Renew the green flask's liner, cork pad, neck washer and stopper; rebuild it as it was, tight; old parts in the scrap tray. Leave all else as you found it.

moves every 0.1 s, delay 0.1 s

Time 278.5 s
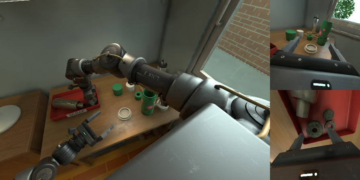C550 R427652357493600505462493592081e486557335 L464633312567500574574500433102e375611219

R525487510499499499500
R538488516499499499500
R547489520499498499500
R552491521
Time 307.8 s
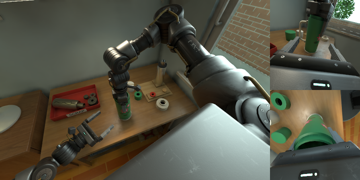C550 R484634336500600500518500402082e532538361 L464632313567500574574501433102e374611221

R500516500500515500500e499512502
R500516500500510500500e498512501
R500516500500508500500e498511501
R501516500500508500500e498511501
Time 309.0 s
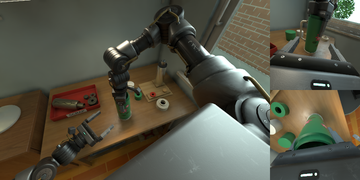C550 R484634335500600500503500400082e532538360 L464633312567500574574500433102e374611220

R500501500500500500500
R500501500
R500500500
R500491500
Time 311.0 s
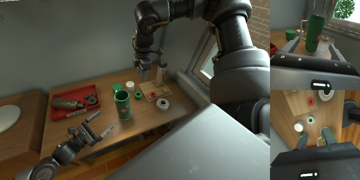C550 R514606368500600499541499409052e572518356 L464632312567500574574500433102e374611220

R538501540501490499500
R537500540501490499500
R537499540501489500500e513502497
R538499541500488500500e509500497
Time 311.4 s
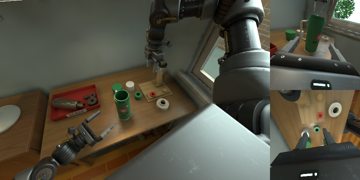C550 R529606384500600500554500416052e580521354 L464633312567500574574500433102e374611220

R537499540501487500500e503500499
R533500536501485499500
R528500532501484499500
R519501523501485499500
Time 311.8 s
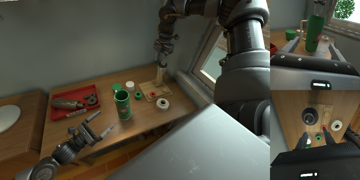C550 R544606400500600500569500428052e581521354 L464632312567500574574500433102e374611220

R512502514501487500500
R505502506500492500500
hold
hold
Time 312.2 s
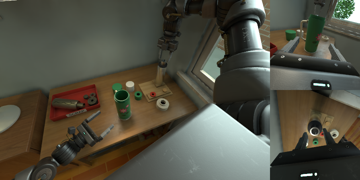C550 R549606406500600500579500439052e579522355 L464632312567500574574500433102e374611220

hold
hold
hold
hold
R499508499
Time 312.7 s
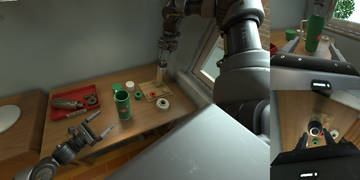C550 R548606406500600500579500439052e579521355 L464632312567500574574500433102e374611220

R499516499
R500519499e504515504
R500516500e504514503
R500509500
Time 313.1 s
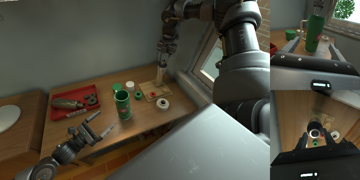C550 R548613406501600500579499439052e580527356 L464633312567500574574500433102e374611220

R500503500
hold
R500499500500500500473
R500500500
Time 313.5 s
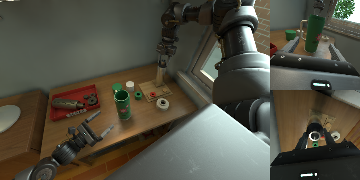C550 R548614406500600500579500439052e580527357 L464632312567500574574500433102e374611220

hold
hold
hold
hold
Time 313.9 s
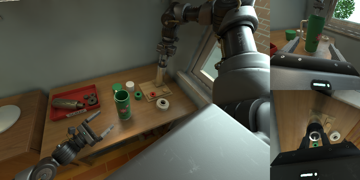C550 R548614406500600500579499439033e580527356 L464632312567500574574500433102e374611220

R500494500 L503500503
R500486500 L509500510
R500481497501497500500 L518499520
R500484492501494500500 L526499529
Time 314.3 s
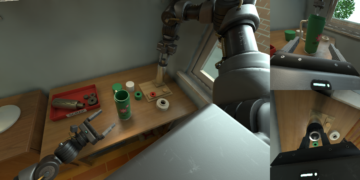C550 R548610405501600500580500440033e581525355 L468632317567500574574500433102e377612224

R500489481500490500500 L531499535
R500493468499488500500 L534499538
R498493457499487500500 L532500536
R494491448500487500500 L528499531
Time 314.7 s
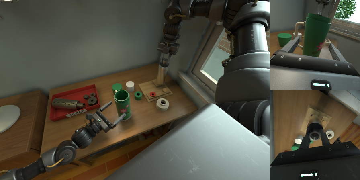C550 R548606393501600500589500454033e590523351 L481632332567500574574500433102e389616239

R490488443500487500500e525494486 L521499523
R487486443499488500500e517492488 L514499515
R483483445499488500500e509489491 L507500509499499500460
R479480448499489500500e502485493 L503500503499500500460
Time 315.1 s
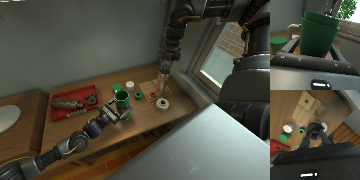C550 R543601371501600501596500471033e597520347 L488632340567500574574500433096e396617246

R476476452499489500500e491476494 L500500500500500500460
R472473454499489500500e484468493 L499500499500500500460
R469470459499490500500e479465493 L499500499500500500490
R466468462499490500500e474466493 L500500499500500500490
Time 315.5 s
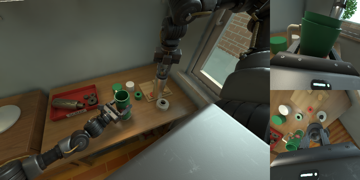C550 R533591352500600501599500486033e592508344 L488632340567500574574500433082e396617247

R463467467500490500500e470467493 L500500499500500500490
R461465471500490500500e467467491
R458464476499489500500e464467490 L500501500
R456463480499489500500e462469488 L500502500
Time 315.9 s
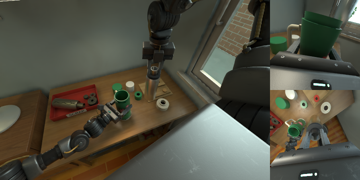C550 R518576339501600500600499501033e579494340 L488632340567500574574500433082e396617247

R454464485500489501500e460472487
R453466489500489501500e459475486 L500504499
R453469494500488500500
R456475498500488500500
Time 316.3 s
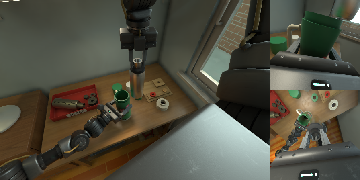C550 R498562334501600500598499518033e561484334 L488632340567500574574500433082e396617247

R462485501500488501500
R470496503500488501500
R479505504500489500500
R487512503500491500500
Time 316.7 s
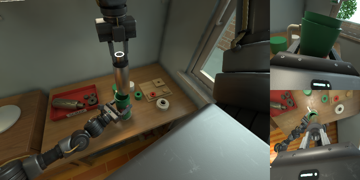C550 R485560335501600500594499534033e549482333 L488632340567500574574500433082e397617247

R493511502500494501500
R498506501
hold
hold
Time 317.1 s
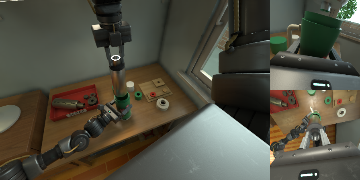C550 R483563335500600500592500539033e547483334 L488632340567500574574500433082e396617247

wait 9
R500500501
R500501501
R500503500
R500510500
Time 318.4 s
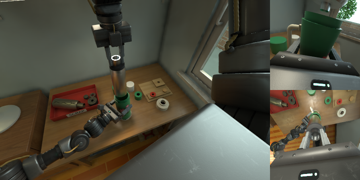C550 R483563335500600500592500539033e547484334 L488632340567500574574499433082e397617247

R500518500
R500526500e495510509
R500530500
R500532500
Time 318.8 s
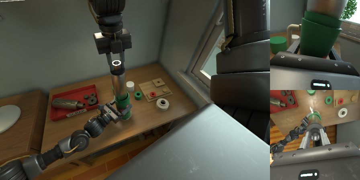C550 R483572335500600500592500539033e545488338 L488632340567500574574500433082e397617247

R500532500
R500532500
R501531500
R501531500
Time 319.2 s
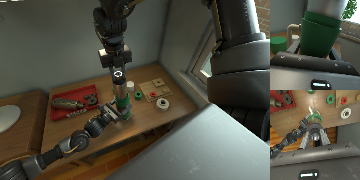C550 R483586335500600500592500539033e542496344 L488632340567500574574499433082e397617247

R500531500e489516509
R500532500
R500531500
R500526500
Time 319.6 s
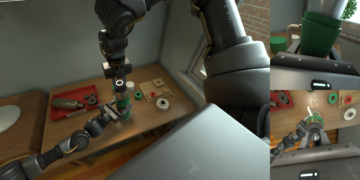C550 R484599335500600500592500539033e538503349 L488632340567500574574499433082e397617247

R500520500
R500514500
R500511500
R500509500
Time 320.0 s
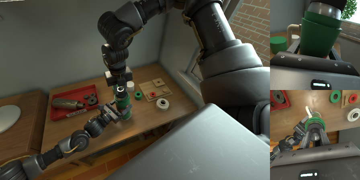C550 R483608335500600500592500539033e535508351 L488632340567500574574499433082e397617247

R500508500500500500500
hold
R500501500
hold
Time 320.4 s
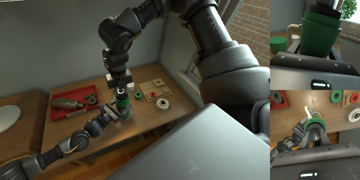C550 R483610335500600500592500539033e535510352 L488632340567500574574499433082e397617247

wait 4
R500501501500500500515
hold
hold
R500500500
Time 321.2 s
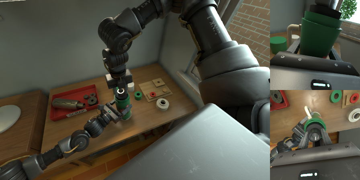C550 R483610335500600500592500539048e534510352 L488632340567500574574500433082e397617247

R500495500
R500486500
R502481500500498500540
R505481501500496500540e510484493
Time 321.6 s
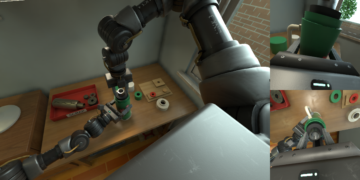C550 R483607335500600500592500539055e536507350 L488632340567500574574499433082e397617247

R512484503500493500539
R524487505500490500500
R537493507500489500500
R546500509500489500500
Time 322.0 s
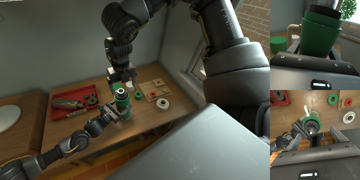C550 R491600337500600501587500550101e548503350 L488632340567500574574499433082e397617247

R549508510500489500500
R549516511500490500500
R547523512500491499500e548529510
R545528511500492499500
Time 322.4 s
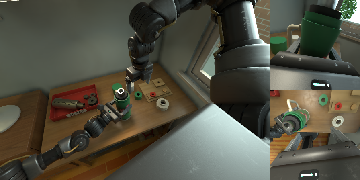C550 R511605341499600501578500562101e568510353 L488632340567500574574500433082e397617247

R542532511500493499500
R539535511500493500500
R536538510500493500500
R534540510500493500500e534540499
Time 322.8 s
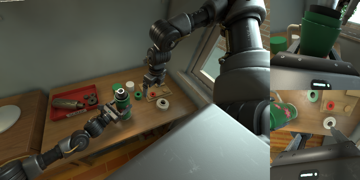C550 R528619346500600500571500570101e584525355 L488632340567500574574499433082e397617247

R532541510501493500500e531541497
R531543510501493500500e529542495
R527542509500492500500e524537494
R524542508500492500500e520536493
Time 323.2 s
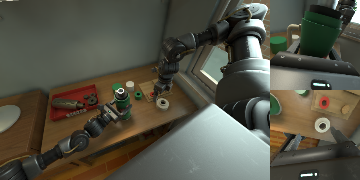C550 R541637350500600500563500577101e597542353 L488633340567500574574499433082e397617247

R518536506501492500500e514529494
R512526504501493500500
R506515502500494500500
R502506501500497500500
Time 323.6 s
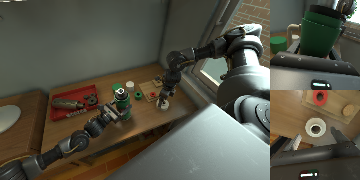C550 R548650353500600500554500584101e601550351 L488632340567500574574499433082e396617247

hold
hold
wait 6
R499500501
hold
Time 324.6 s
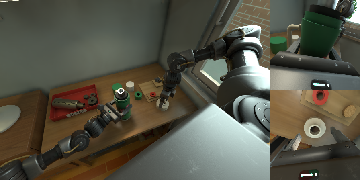C550 R549651353500600500553500585101e601551351 L488632340567500574574500433082e397617247

hold
hold
R500508500e500507501
R500517500e499515501 Le500499501
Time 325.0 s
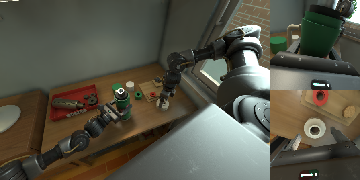C550 R548651353500600501553500585101e601551352 L488632340567500574574500433082e396617247

R500524500
R500526501
R500523500
R500516500
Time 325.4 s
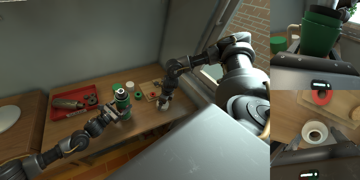C550 R548662353500600500553500585101e599558352 L488632340567500574574499433082e396616247

R500508500
R500502500500500500460
R500500500500500500460
R500500500500500500460
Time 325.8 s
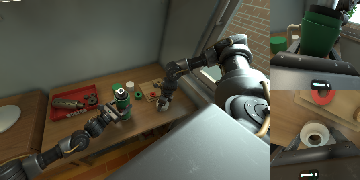C550 R548664353500600500553500585085e598559353 L488632340567500574574500433082e396616247

R500500500500500500460
R500499500500500500490
R499493500500498500490
R498485500500494500490
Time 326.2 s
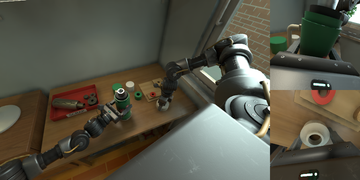C550 R548663353500600500552500585083e599558352 L488632340567500574574499433082e396616247

R494478499500485500500
R490472498500477500500
R483464496500473500500
R477457494500472500500
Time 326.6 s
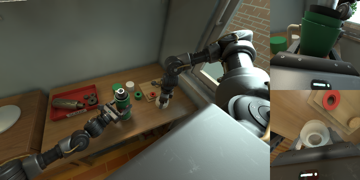C550 R544651352499600501525500597083e598553353 L488632340567500574574500433082e396616247

R473453493500473499500e479472510
R471453493500474499500e474469510
R469454492499475499500e469462509
R467455492499476500500e468459507
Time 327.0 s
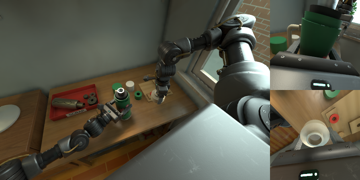C550 R533631348500600501487499599083e588539357 L488632340567500574574500433082e396616247

R465456491499476500500e467461505
R464458491500476500500e464459501
R462460490500475500500e462457497
R460462490500473500500e461461495
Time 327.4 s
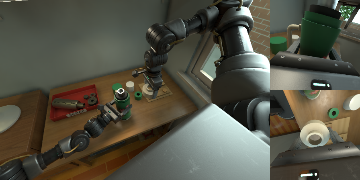C550 R518613344500600501453499588083e573522357 L488632340567499574574500433082e396616247

R457465490499471500500e460469495
R456470490499469500500e459474494
R454477489500465500500
R455485489500463500500
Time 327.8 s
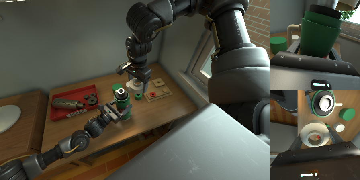C550 R499600339500600500418500558083e555511354 L488632340567499574574500433082e396617247

R461494491500462500500
R468501493500462501500 L500504500500500501500
R478507495499464501500e478500497
R486509497499468500500e484502499
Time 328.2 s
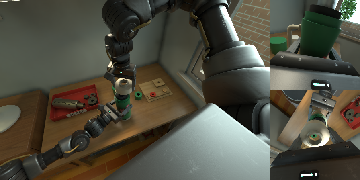C550 R486600336500600500400500507083e541509353 L488632340567500574574500433082e397616247

R493511499500477500500e490505501
R497513500500487500500
R500515501500495501500
R501515501
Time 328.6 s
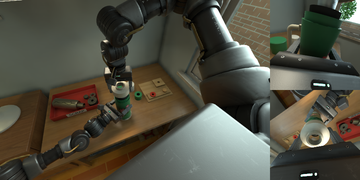C550 R484605335500600499401500484083e538512353 L488632340567499574574500433082e397616247

R501511500
R500504500
hold
hold
hold
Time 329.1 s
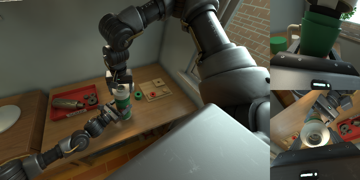C550 R484608335499600499401499485083e538514354 L488632340567499574574500433082e396616247

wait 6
R499501501
R499501502
R499501501
R500502501
R500505500
